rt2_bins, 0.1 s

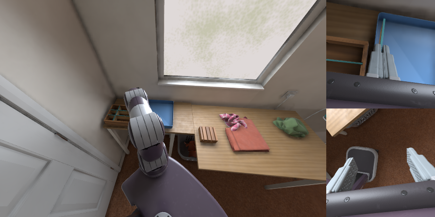R 244 -313 333, 36 14 -92, 30 -95 -2, 94. L 312 636 170, 49 40 -78, 64 -77 1, 3. Base. Head 47 50. Camera -7 58 845, 44 47 -76, 73 -69 0

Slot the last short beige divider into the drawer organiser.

0 128 128 128 128 128 128 0 113 139 127 131 124 129 255 128 128 128 128 128
